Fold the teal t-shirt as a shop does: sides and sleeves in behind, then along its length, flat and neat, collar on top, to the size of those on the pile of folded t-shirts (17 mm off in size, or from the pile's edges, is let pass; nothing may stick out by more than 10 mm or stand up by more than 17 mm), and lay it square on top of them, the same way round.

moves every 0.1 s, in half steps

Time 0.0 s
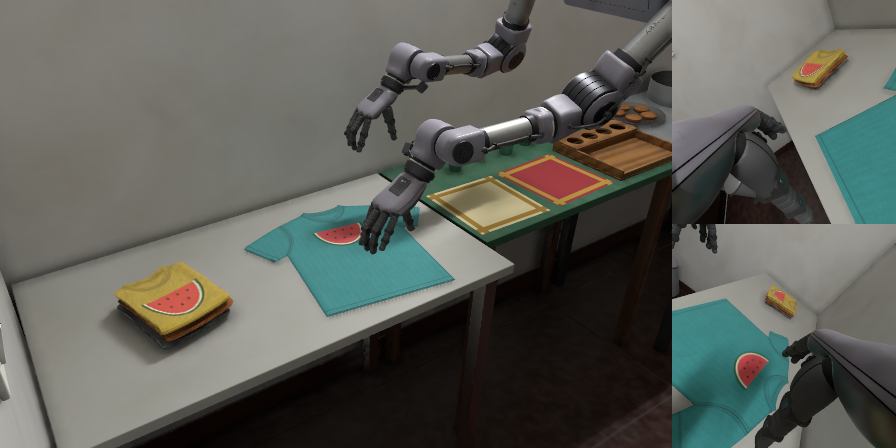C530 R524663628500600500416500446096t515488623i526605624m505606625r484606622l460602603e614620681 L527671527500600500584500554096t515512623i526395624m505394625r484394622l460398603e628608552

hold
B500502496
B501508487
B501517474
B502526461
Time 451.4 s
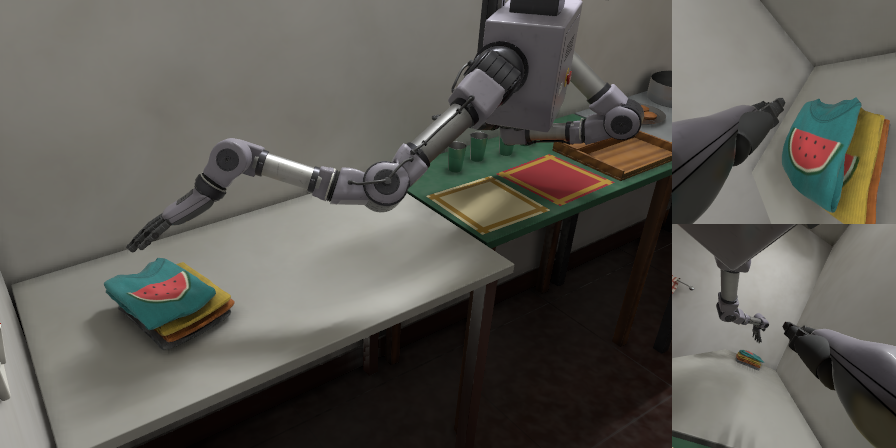C530 R582678653443565449437426476029t555604574i530643597m505654602r480644598l456622585e693659652 L421674518498598481598506517029t555396574i530357597m505347602r480356598l456378585e524649538

L509522521509488509500
L509522521509486509500
L510526525511486511500
L508528524511486513500
L506530524511484513500
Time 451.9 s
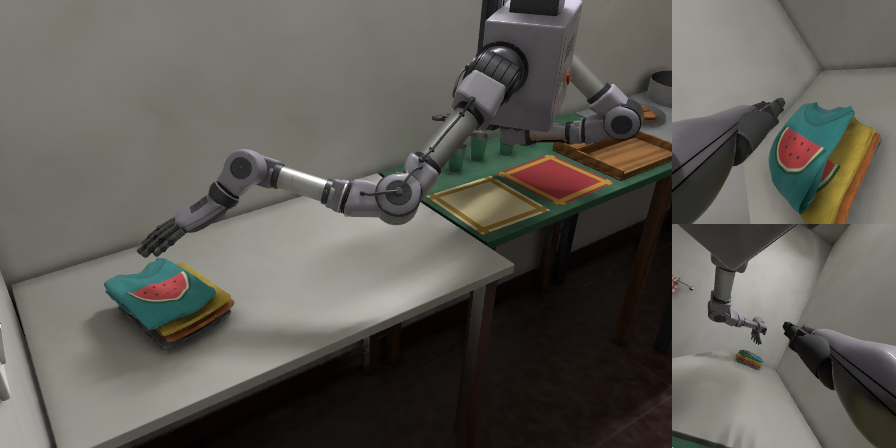C530 R582678653443565449437426476029t555604574i530643597m505654602r480644598l456622585e693659652 L423680524489599488594514530029t555396574i530357597m505347602r480356598l456378585e531654534

L504530524511484511500
L502532524511484511500
L501534522511484513500
L499532520511484513500
L495536518511484513500
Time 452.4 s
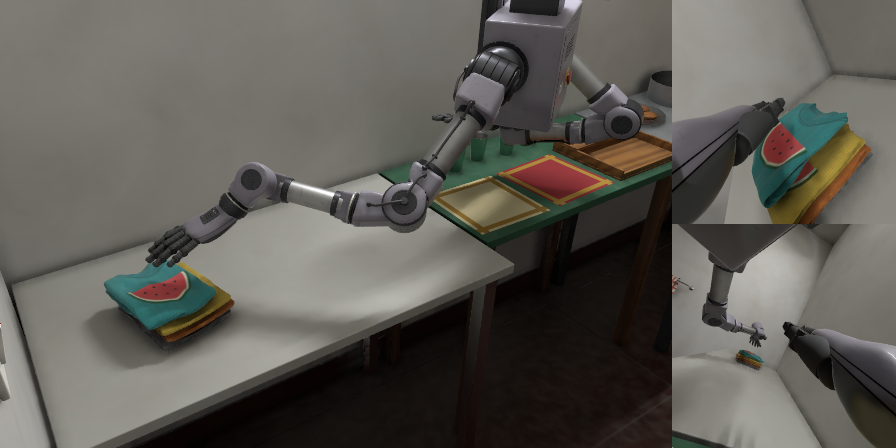C530 R582678653443565449437426476029t555604574i530643597m505654602r480644598l456622585e693659652 L423689530479598495587520545029t555396574i530357597m505347602r480356598l456378585e535661537

L491534519507486512500
L491536519503486510500
L491532517496486506500
L489532515494486506500
L487532513494488504500
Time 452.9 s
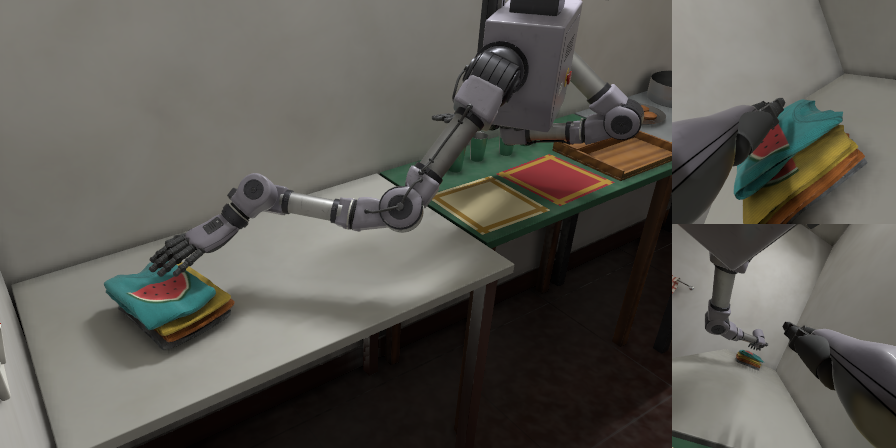C530 R582678653443565449437426476029t555604574i530643597m505654602r480644598l456622585e693659652 L420697534473596492579527556029t555396574i530357597m505347602r480356598l456378585e535667546

L489532513494490504500
L489526511494490504500m500500499
L491524509494492504500
L494520504
L498516502498498500500m500499500
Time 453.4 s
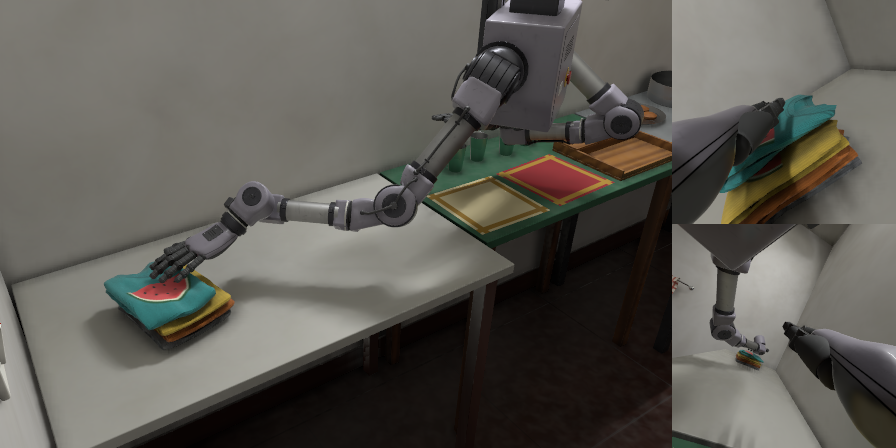C530 R582678653443565449437426476029t555604574i530643597m505654602r480644598l456622585e693659652 L418704536471595487574531559029t555396574i530357597m505347602r480356598l456378585e532670555

L500514500
L500516500
L500516500
L500518500
L500518500
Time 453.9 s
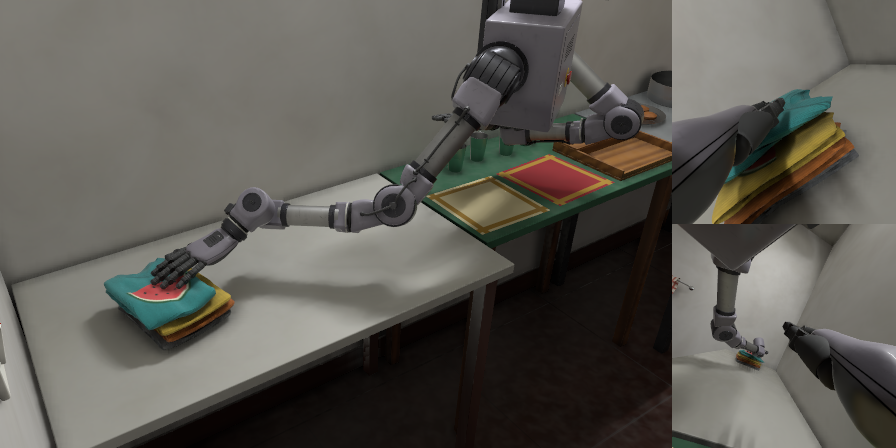C530 R582678653443565449437426476029t555604574i530643597m505654602r480644598l456622585e693659652 L418708536471595486574531559030t555396574i530357597m505346602r480356598l456378585e532671557

L500518500
L500516500
L500514500
L500512500
L500510500
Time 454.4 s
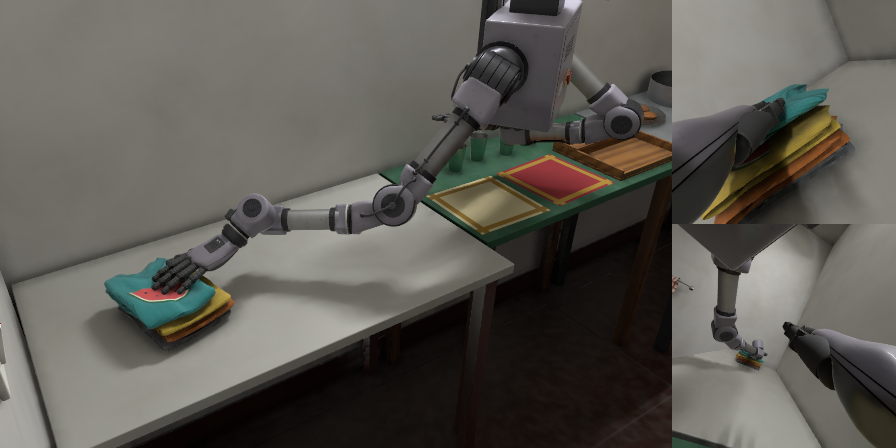C530 R582678653443565449437426476029t555604574i530643597m505654602r480644598l456622585e693659652 L418711536471595486574531559030t555396574i530357597m505346602r480355598l456377585e532671558

L500506498m500501500
L498502496
L496502494
L494502494502498500500m500501501
L493502492
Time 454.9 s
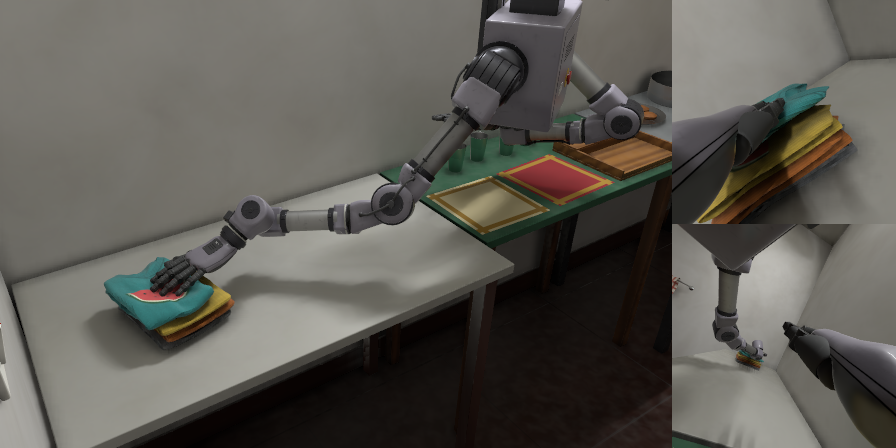C530 R582678653443565449437426476029t555604574i530643597m505654602r480644598l456622585e693659652 L417712535471595486574531560030t555396574i530357597m505346601r480355597l456377585e531671559

L493500492
L493500492m500501502
L491500493
L491502493500498500500
L491502491
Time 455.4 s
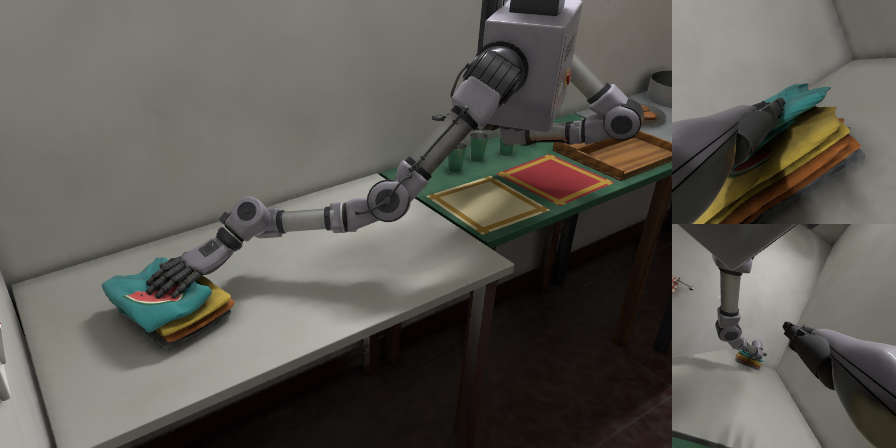C530 R582678653443565449437426476029t555604574i530643597m505654602r480644598l456622585e693659652 L415712533471595486573532560029t555396574i530357597m505347602r480355597l456377585e529669560

L489502493
L489500491502498498500
L489500491
L491500491
L491502493500498500500
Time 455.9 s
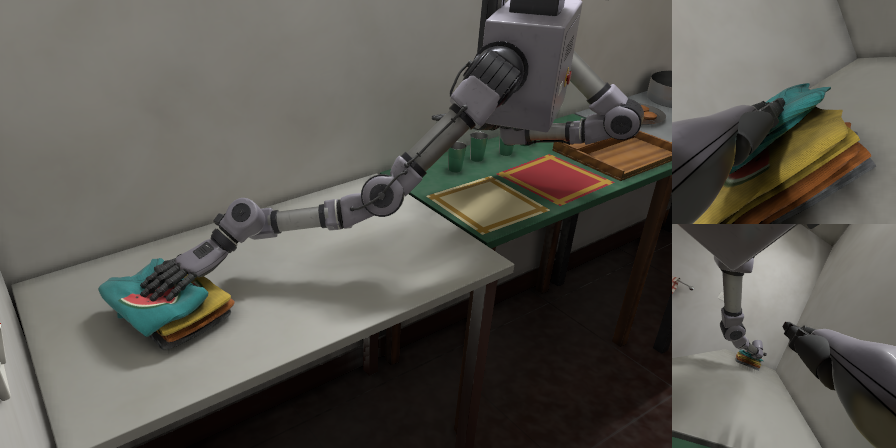C530 R582678653443565449437426476029t555604574i530643597m505654602r480644598l456622585e693659652 L412712531471595486573531561029t555396574i530357597m505347602r480355597l456377585e525666561

L491502493
L491502493
L491500491
L491500491502498500500
L491500493
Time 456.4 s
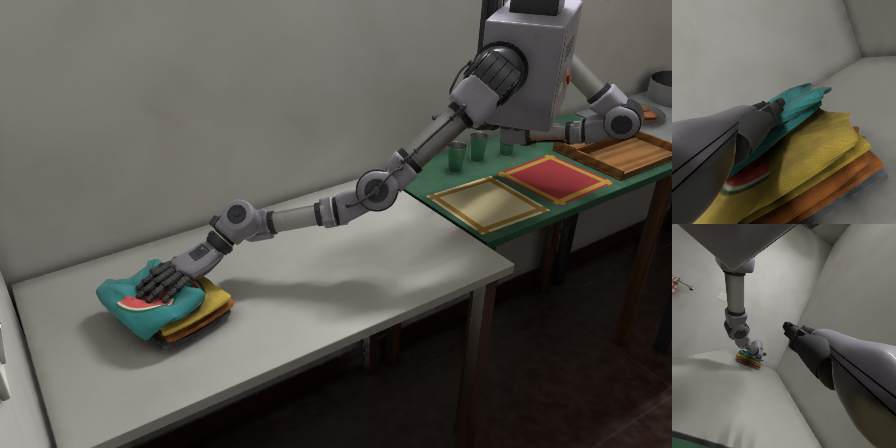C530 R582678653443565449437426476029t555604574i530643597m505654602r480644598l456622585e693659652 L410712529471595485571532562029t555396574i530357597m505347602r480355597l456377585e522664563

L491500493m500501500
L491502493
L494500494500498498500
L494502494
L494502496
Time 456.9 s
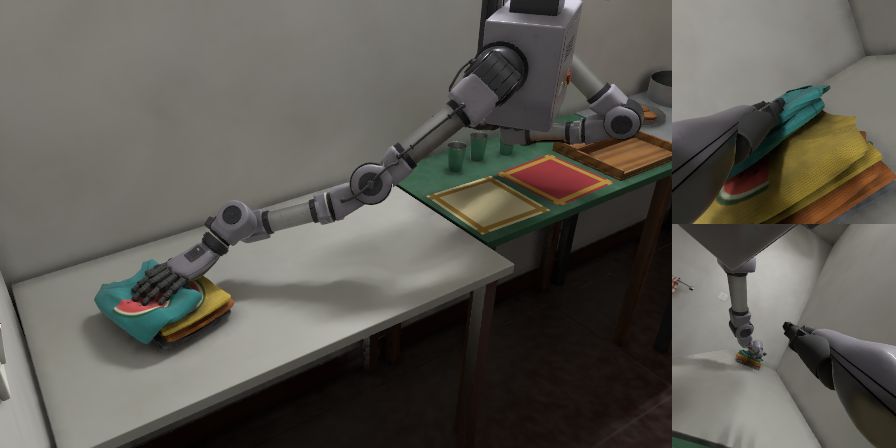C530 R582678653443565449437426476029t555604574i530643597m505654602r480644598l456622585e693659652 L408712527472595485571531563029t555396574i530357597m505347602r480355597l456377585e519660565

L496500494m500500501
hold
hold
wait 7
L500502502
L502502504
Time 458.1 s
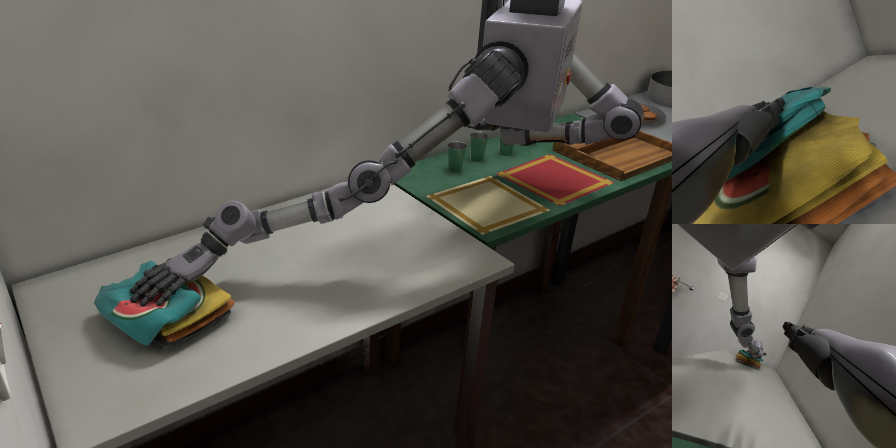C530 R582678653443565449437426476029t555604574i530643597m505654602r480644598l456622585e693659652 L408712527472595485571531563029t555396574i530357597m505347602r480355597l456377585e518659565

L506502506
L508502505
L509502507
L507502508
L507502508
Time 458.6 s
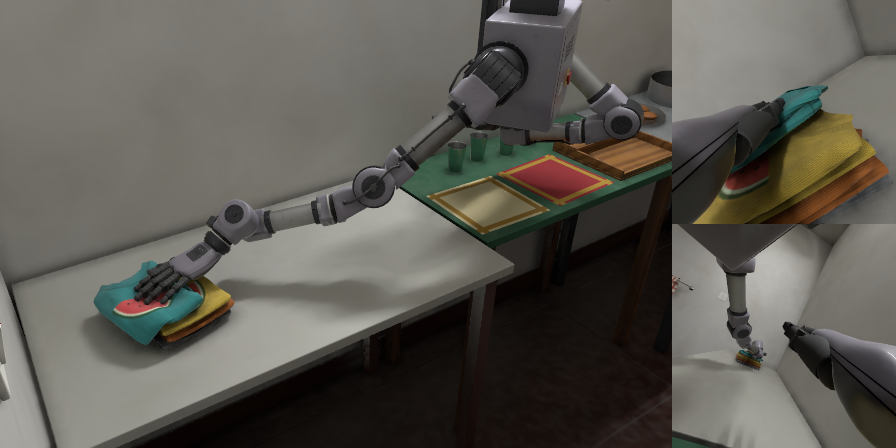C530 R582678653443565449437426476029t555604574i530643597m505654602r480644598l456622585e693659652 L410712529472595485571531563030t555396574i530357597m505346602r480355597l456377585e520662564

L509500509
L509500509
L509502509
L509502509
L509500509
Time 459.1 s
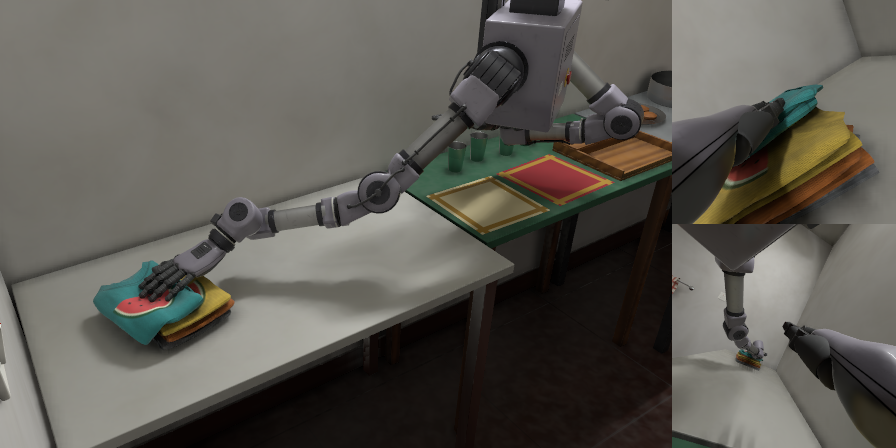C530 R582678653443565449437426476029t555604574i530643597m505654602r480644598l456622585e693659652 L412712531472595485571531563029t555396574i530357597m505347602r480355597l456377585e524665563

L511500509
L509500507
L509502507
L509502507
L509500509
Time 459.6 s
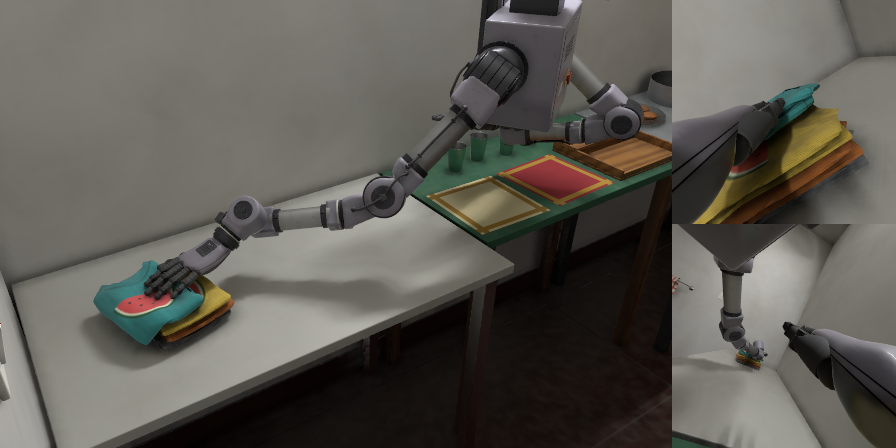C530 R582678653443565449437426476029t555604574i530643597m505654602r480644598l456622585e693659652 L414712533472595485571531563029t555396574i530357597m505347602r480355597l456377585e527668562

L509500507
L507502508
L507502508
L505500508
L504500506
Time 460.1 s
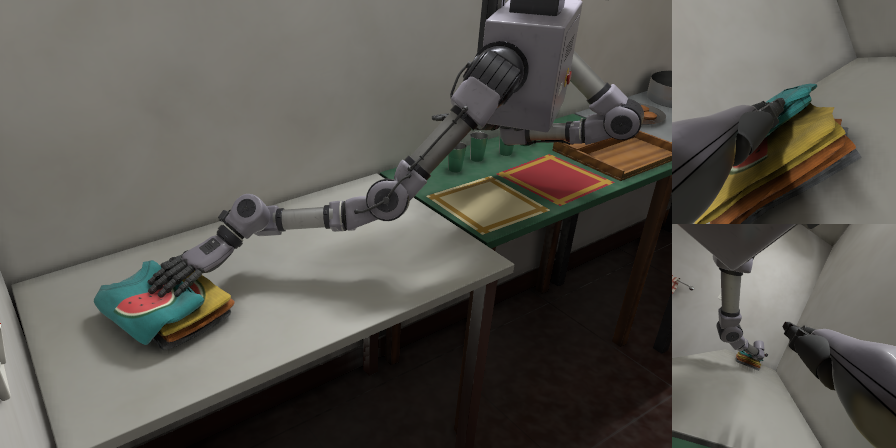C530 R582678653443565449437426476029t555604574i530643597m505654602r480644598l456622585e693659652 L416712535472595485571531563029t555396574i530357597m505347602r480355597l456377585e529669561

L504502502
hold
hold
Lm500501500
hold
L502502502
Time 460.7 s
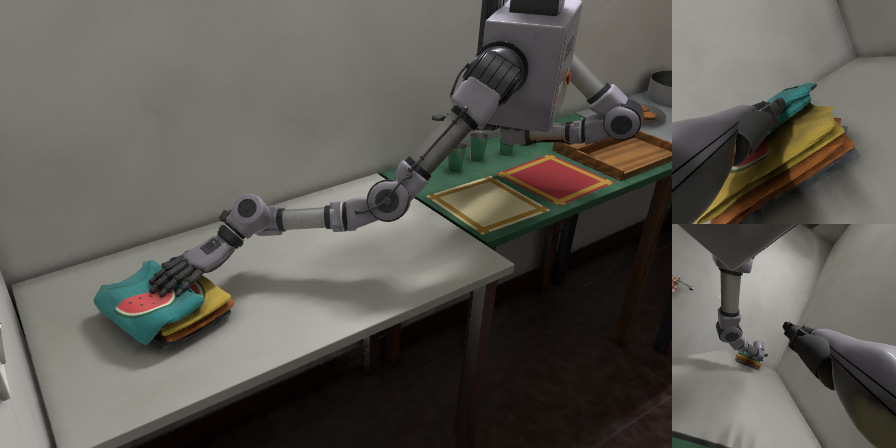C530 R582678653443565449437426476029t555604574i530643597m505654602r480644598l456622585e693659652 L416712535472595485571531563029t555396574i530357597m505347602r480355597l456377585e529670561

L502502504m500499500
L504502506m500500501
L504502506
L504502504m500501501
L504502504
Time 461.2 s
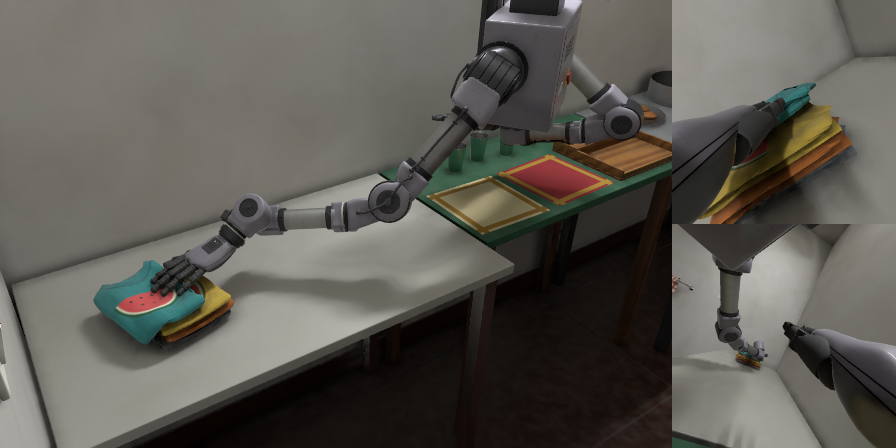C530 R582678653443565449437426476029t555604574i530643597m505654602r480644598l456622585e693659652 L417712536472595485571531563030t555396574i530357597m505346602r480355597l456377585e530670561

L504502504
L504502504r500501501
L504502504l500500499
L504502506m500501501
L506502506l500501500
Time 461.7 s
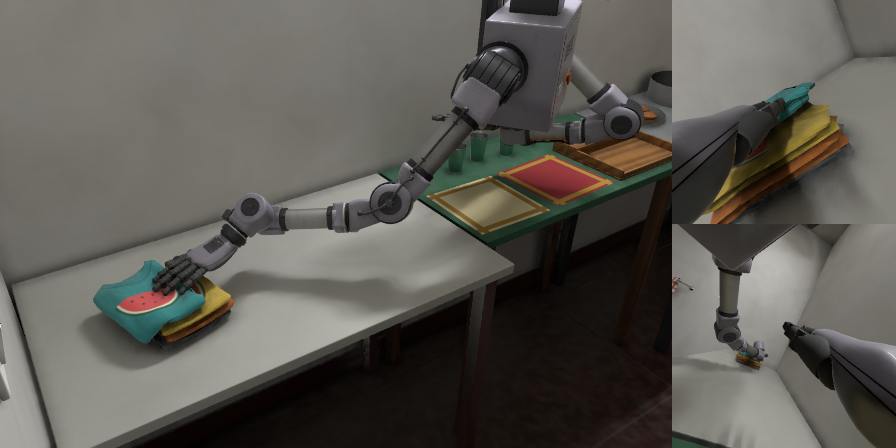C530 R582678653443565449437426476029t555604574i530643597m505654602r480644598l456622585e693659652 L417712536472595485571531563030t555396574i530357597m505346601r480355597l456378585e531671561

L506502506
L506502506r500502502
L506502506m500501502
L506502506l500500501
L506502506m500502502
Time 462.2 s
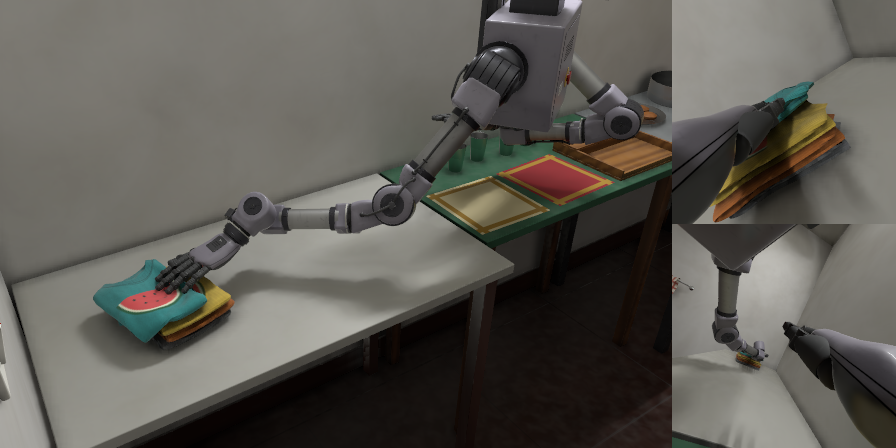C530 R582678653443565449437426476029t555604574i530643597m505654602r480644598l456622585e693659652 L419712538472595485571531563030t555396574i530357597m505346601r480355597l456378585e532672560

L507502508
L507502508
L506502506
L506502506
L506502506
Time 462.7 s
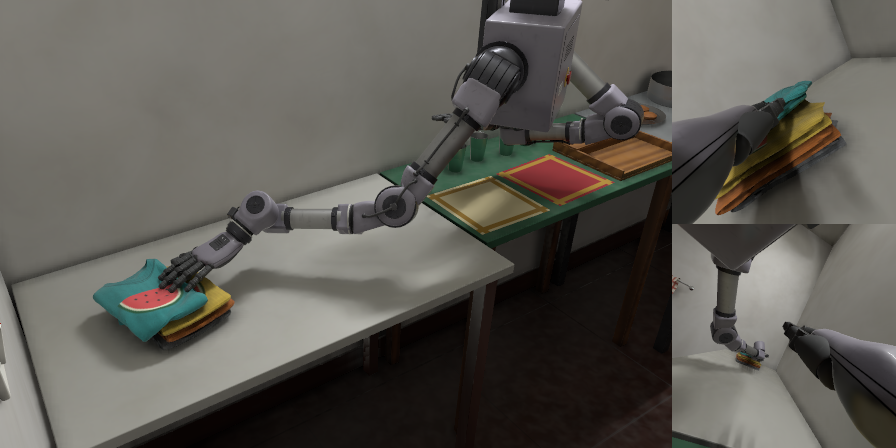C530 R582678653443565449437426476029t555604574i530643597m505654602r480644598l456622585e693659652 L420712539472595485571531563030t555396574i530357597m505347602r480356597l456378585e534673560

L506502506
L506502506
L506502506
L506502506
L506502506
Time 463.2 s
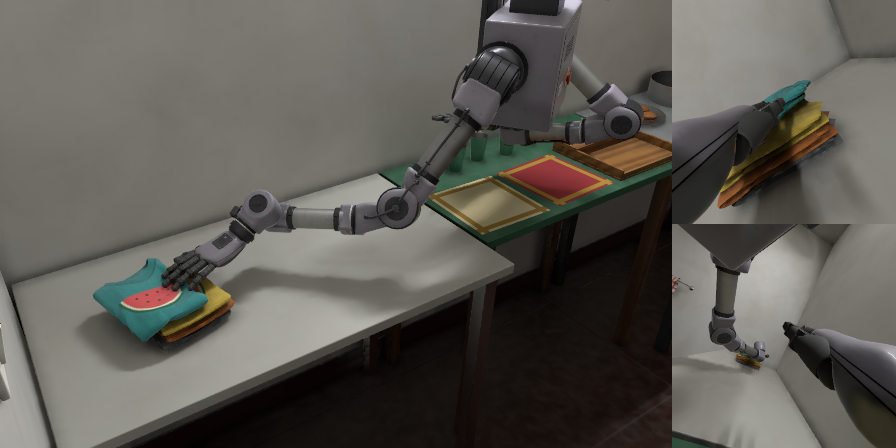C530 R582678653443565449437426476029t555604574i530643597m505654602r480644598l456622585e693659652 L422712540472595485571531563030t555396574i530357596m505346602r480356598l456378585e535674560

L506502506
L504502506r500500501
L504502506i500501501m500502502
hold
L504502504r500501501
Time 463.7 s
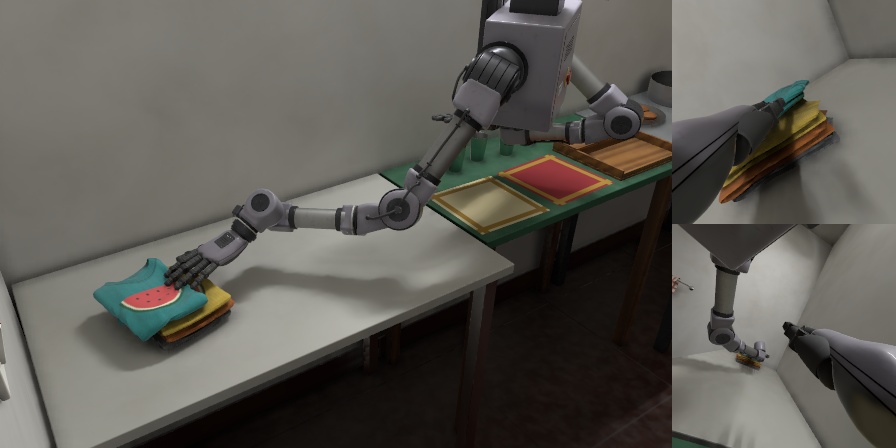C530 R582678653443565449437426476029t555604574i530643597m505654602r480644598l456622585e693659652 L423712541472595485571531563029t555396574i530357597m505347601r480355598l456378586e536675560

L504502504r500501501
hold
L502502502
Lm500502503
Li500500501
L502500500
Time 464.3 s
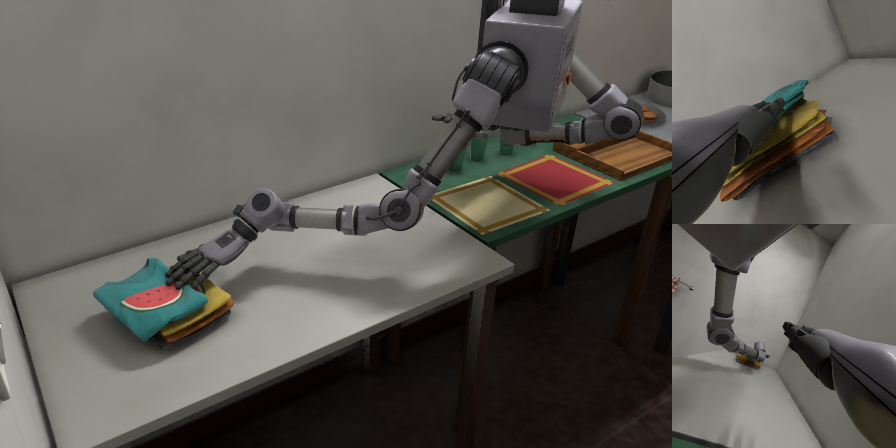C530 R582678653443565449437426476029t555604574i530643597m505654602r480644598l456622585e693659652 L423712542472595485571531563030t555396574i530357597m505346602r480355598l456378586e536675560

L500488500
L500476500i500501500
L500468500r500501500
L500466500500502498500m500500499r500500499
L498464500498506494500i500499499m500499498
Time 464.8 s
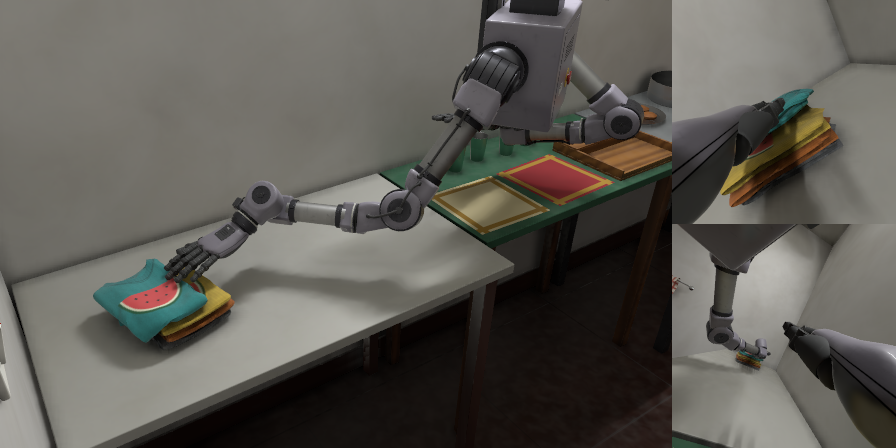C530 R582678653443565449437426476029t555604574i530643597m505654602r480644598l456622585e693659652 L423706542472595485572531563028t555396574i530358597m505348604r480356598l456378586e536674558

L498466498497510492500m500498498
L498464496497512492500
L497462492497514492500
L497460492497514490500
L497460490495514490500
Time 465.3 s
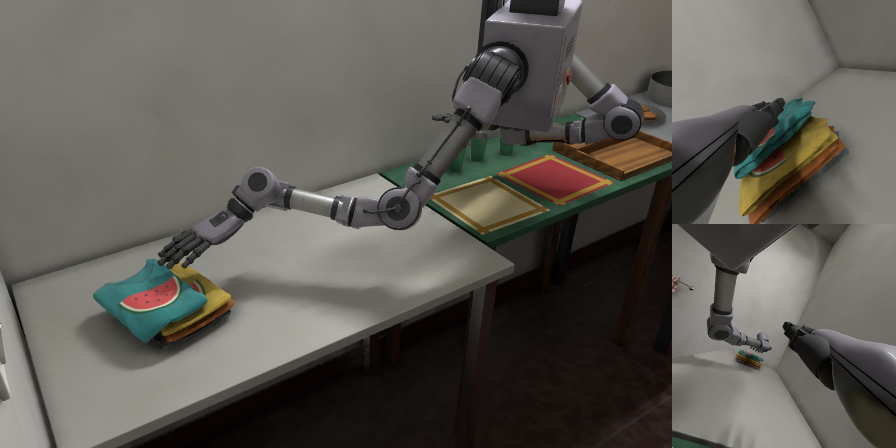C530 R582678653443565449437426476029t555604574i530643597m505654602r480644598l456622585e693659652 L423697541478596485580527554029t555396574i530357597m505346602r480356597l456378586e534671553

L497460488495514490500
L497460484495514490500
L497462482497514488500
L497462480497514490500
L496462476495514490500
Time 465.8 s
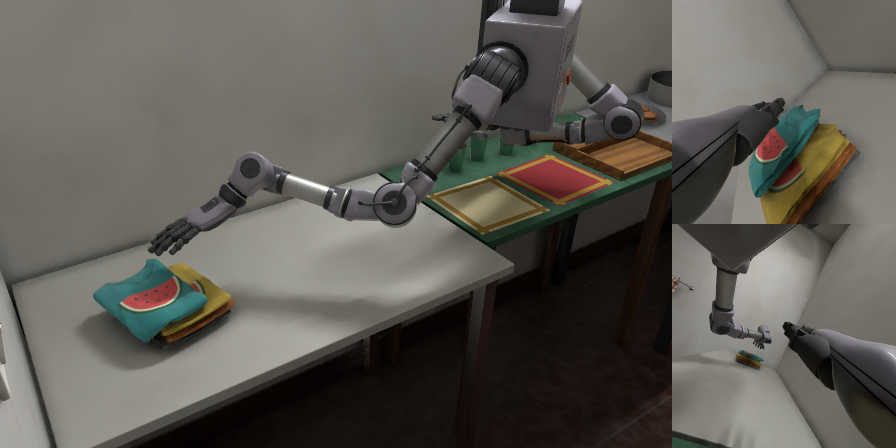C530 R582678653443565449437426476029t555604574i530643597m505654602r480644598l456622585e693659652 L422687537485598484588521542029t555396574i530357597m505346602r480356597l456378586e531665547

L496464474495514490500
L496466472495514488500
L496470472497514490500
L494472472497514490500
L496474468495512490500
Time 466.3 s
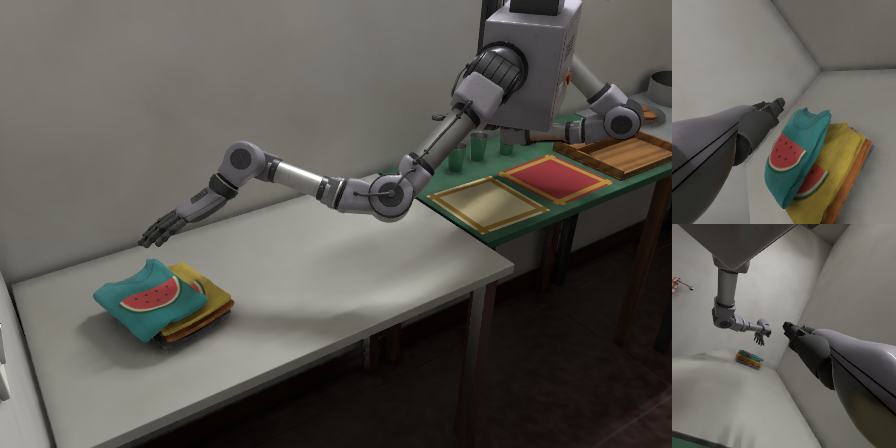C530 R582678653443565449437426476029t555604574i530643597m505654602r480644598l456622585e693659652 L422679530491598482595514529029t555396574i530357597m505346602r480356597l456378586e528657542

L496476468495512490500
L496480468495512490500
L496482468497512492500
L494484466497512492500
L496488468497510492500
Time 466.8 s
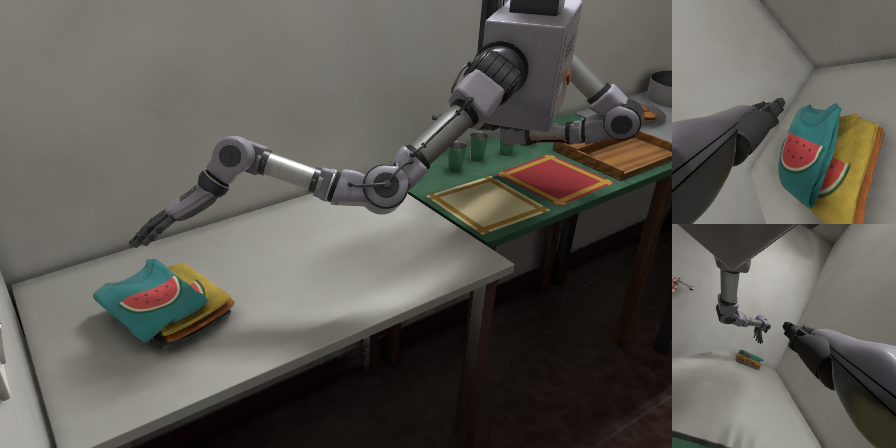C530 R582678653443565449437426476029t555604574i530643597m505654602r480644598l456622585e693659652 L421674521498598480598506518029t555396574i530357597m505346602r480356597l456378586e524651540

L496490470498510494500
L496492472498508494500
L496492476498508496500
L497496488
L500500496498502498500
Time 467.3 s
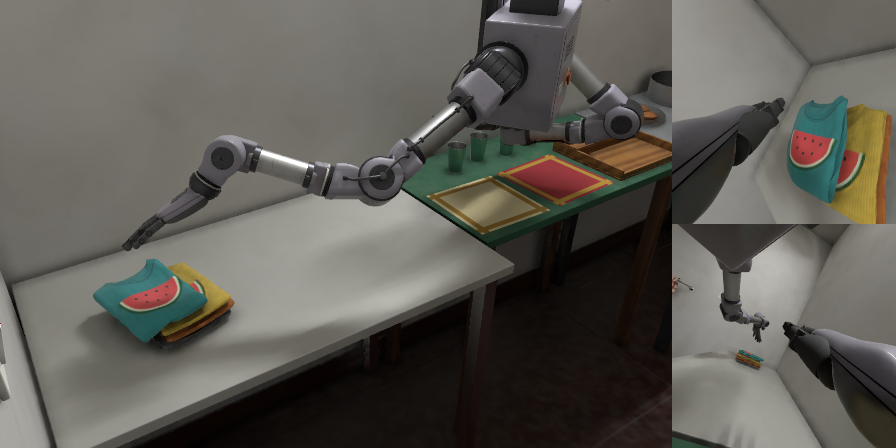C530 R582678653443565449437426476029t555604574i530643597m505654602r480644598l456622585e693659652 L420671515500598478599502511029t555396574i530357597m505346602r480356597l456378586e521646540

hold
L500500500
Lt501500500
Lt511508504i499505505m500502502r500500501
Lt523533520i499511512m500510509r501505506l500501501
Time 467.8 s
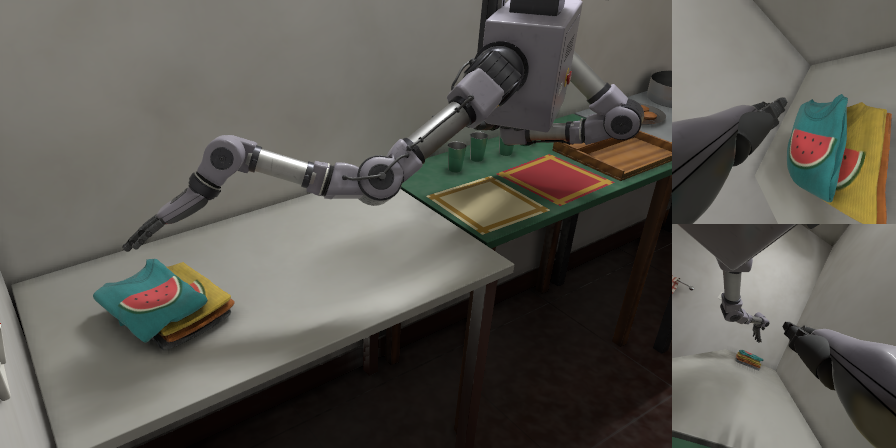C530 R582678653443565449437426476029t555604574i530643597m505654602r480644598l456622585e693659652 L420672515501597477599501511031t561400576i530359600m505348604r480355598l456378586e521646540

Lt514563539i497526522m500526518r501513512l501505506
Lt480585545i497528520m500537518r503528520l503512512
Lt441586530m500535513r503525515l503514513
Lt446555512i498514506r502516509l503514511
Lt470529499m500509502r501513505
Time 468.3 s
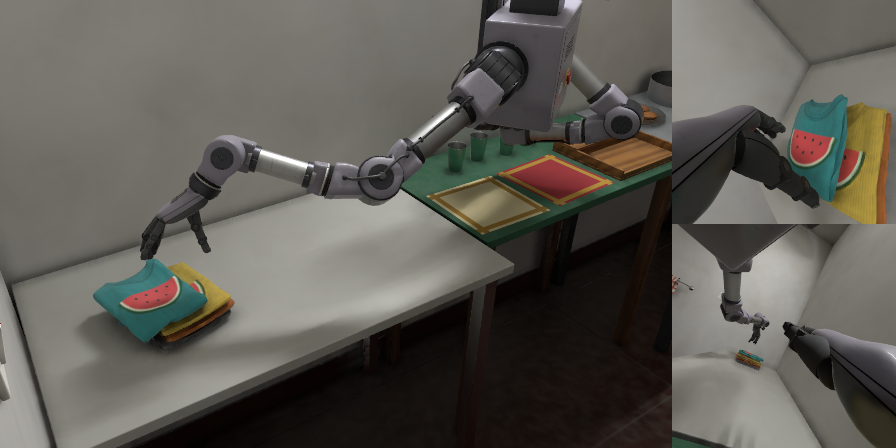C530 R582678653443565449437426476029t555604574i530643597m505654602r480644598l456622585e693659652 L420672515501597477599502511096t523505625i526396625m505392625r483385619l460395601e521646540

Lt488510497l501505503
Lt494499500i500501500m500503500r501508502l501503502
L496504506500496504500t496493501i500503500m500506500r501507501l501504503
L493506511500492506500t498490501i500505500m500509500r501509500l501506503
L491510517501490508500t500489500i499506499m500510500r501510500l502508504
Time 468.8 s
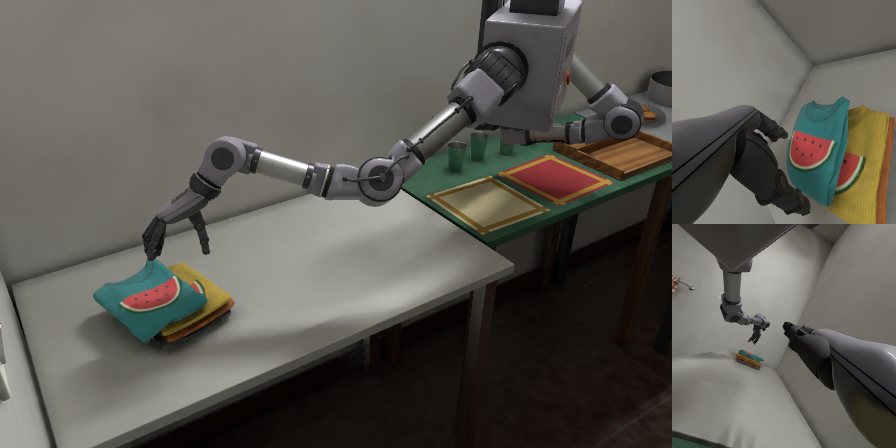C530 R582678653443565449437426476029t555604574i530643597m505654602r480644598l456622585e693659652 L419672516499597478599504515083t515502625i525406628m505401625r484400622l461402605e521647541

L491510517501488510500t500490500m500510500r501511500
L491512517501488510500t500490500m500510500r501511500l501505502
L491512517501488510500t500490500i500503499m500511500r501511500l501506502
L489512517501486510500t500489500i499506500m500511500r501511500l502508502
L489514519501484512500t500490500i499509500m500511500r501511500l502509501
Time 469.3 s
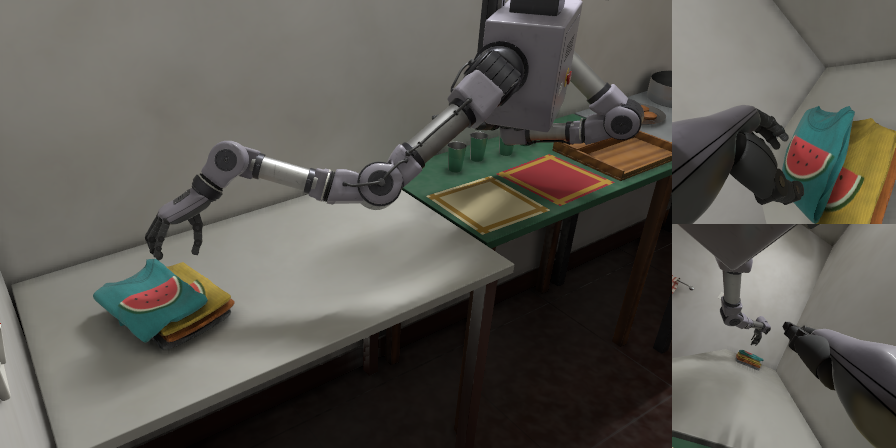C530 R582678653443565449437426476029t555604574i530643597m505654602r480644598l456622585e693659652 L416675520493597478596513526056t515486625i524413626m505417625r486418622l464413609e522652544

L489516519503484512500t500498500i499510500m500506500r500505500l502510500
L491514519503484512500t500498500i499510500m500505500r500505500l502510500
L491516517501484512500t500498500i500504500m500504500r500504500l501504500
L491516517501484514500i500504500l501503500
L491518517501484514500t500496499i500504499
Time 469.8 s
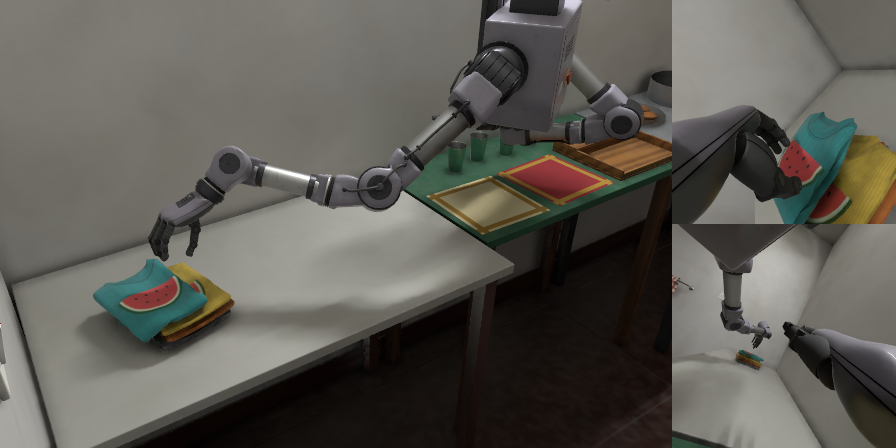C530 R582678653443565449437426476029t555604574i530643597m505654602r480644598l456622585e693659652 L413679525485596478589523540042t515482625i523424626m505425625r487425622l466424609e522656550

L493518514501482514500t500487497i499510498m500504499
L493518514501482514500t499500500i500501500m500501500
L495518510501482514500m500499500
L495518508501482514500t500506501
L497520508501482514500m500499500
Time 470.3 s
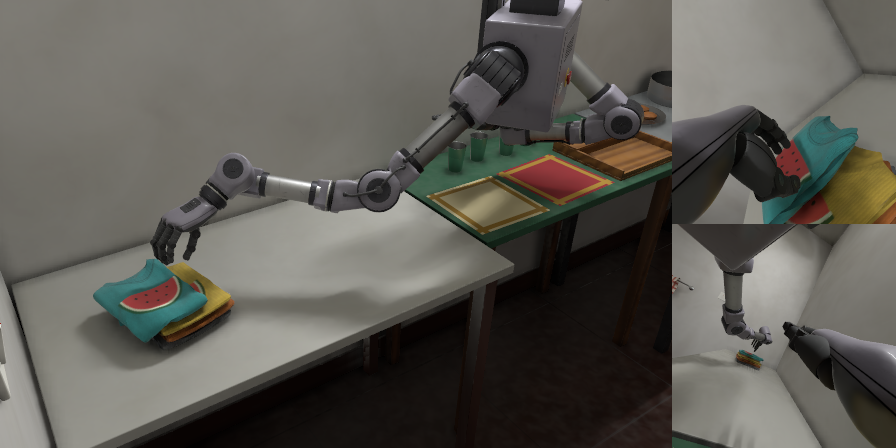C530 R582678653443565449437426476029t555604574i530643597m505654602r480644598l456622585e693659652 L412684528477594476577533554040t515480624i523426626m505425625r487426622l466425609e522660555

L498520506501484512500
L498522502501488510500
L498520502498492506500
L498522502498494504500
L496522502498494506500
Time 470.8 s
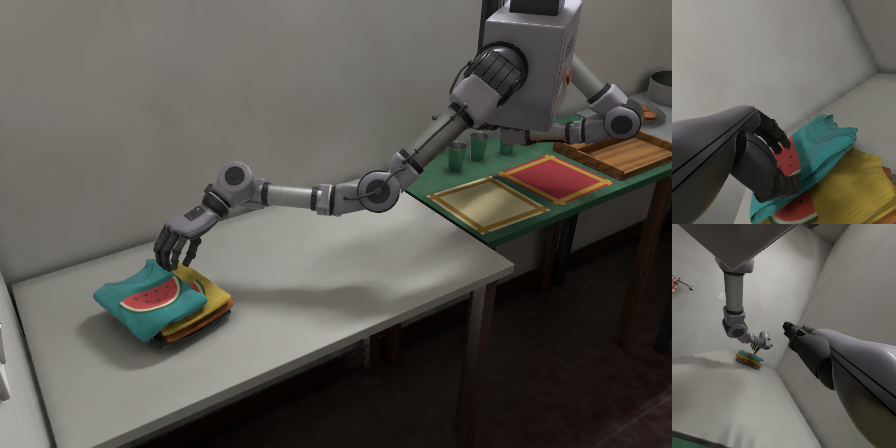C530 R582678653443565449437426476029t555604574i530643597m505654602r480644598l456622585e693659652 L411689529473592473570538561040t515480624i523426626m505425625r487426622l466425609e523663559

L498522500498494506500
L498518500498494504500
L498518500498494504500
L498516500498494504500
L500514500
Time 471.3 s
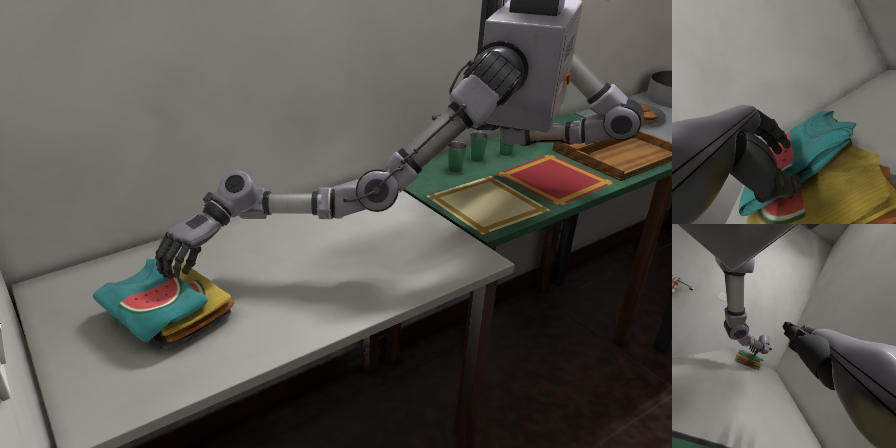C530 R582678653443565449437426476029t555604574i530643597m505654602r480644598l456622585e693659652 L410694528470591470565542564040t515480624i523426626m505425625r487426622l466425609e522663562

L500512500500498502500
L500510500
L500510500
L500508500
L500506500
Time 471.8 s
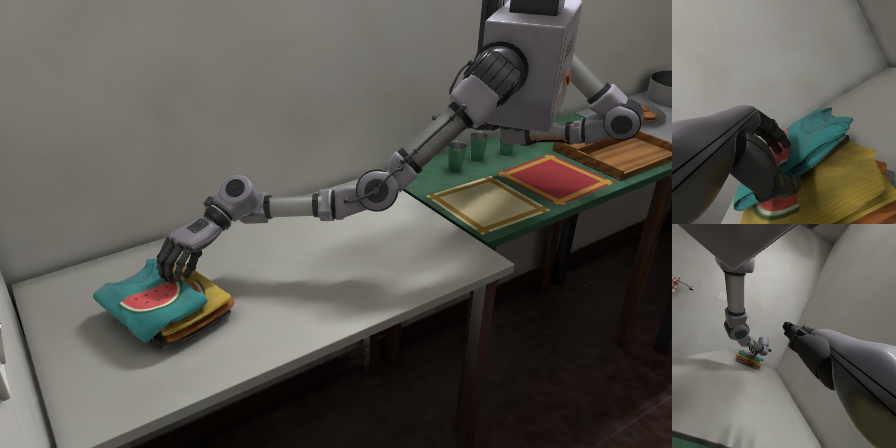C530 R582678653443565449437426476029t555604574i530643597m505654602r480644598l456622585e693659652 L410696528470591470564542564040t515480624i523426626m505425625r487426622l466425609e522664563

L500506500
L500506500
L500504500
L500502500
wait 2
L498502498t500499500i500503500m500502500r500502500l500502500
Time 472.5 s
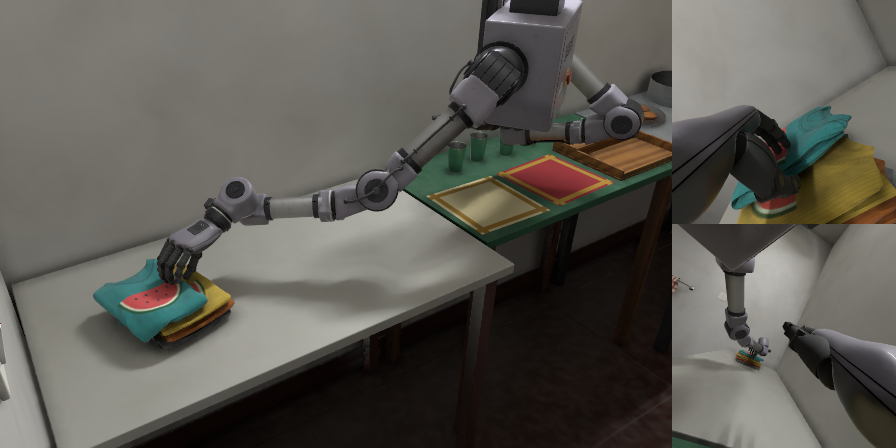C530 R582678653443565449437426476029t555604574i530643597m505654602r480644598l456622585e693659652 L410697528470591470564542564040t515480624i523426626m505425625r487426622l466425609e522664563

L496502496t500495500i499506500m500505500r500505500l501505500
L496502494r500505500l501505500
L496502494t500496500i499506500m500505500r500505500l501505500
L496502494t500497500i499506500m500505500r500505500l501505500
L496502496t500497500i499506500m500505500r500505500l501505500
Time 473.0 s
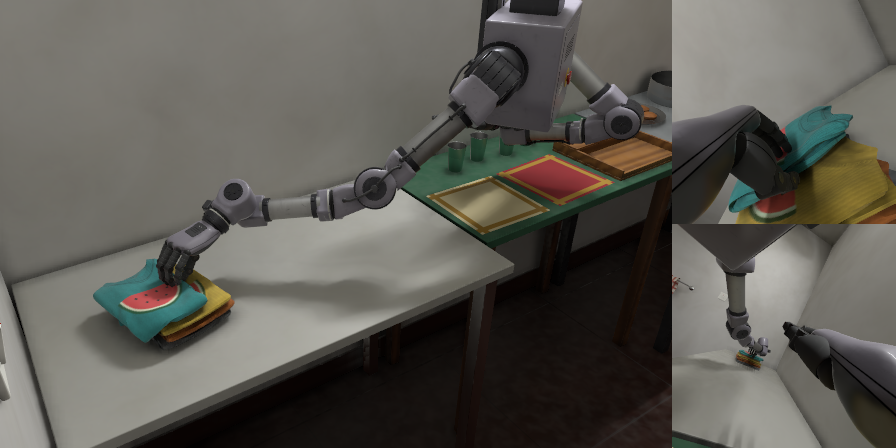C530 R582678653443565449437426476029t555604574i530643597m505654602r480644598l456622585e693659652 L409698527470591470564542564027t515475624i522434626m505432625r487432622l467431609e521663564

L496502496t500496500i499506499m500505500r500505500l501505500
L496504496t500496500i499507499m500505500r500505500l501505500
L496504496t500496500m500505500r500505500l501505500
L498504496t500496500i500504500m500505500r500505500l501505500
L498502496t500496500i500504500m500505500r500505500l501505500
